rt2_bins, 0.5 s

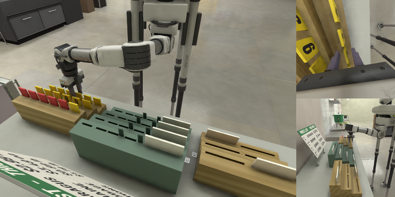R 434 -424 71, 1 -1 -100, -95 31 -1, 36. Base. Camera 1110 -39 623, -77 -3 -64, -5 100 1

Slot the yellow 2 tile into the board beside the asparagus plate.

0 129 134 128 128 128 128 255 128 128 128
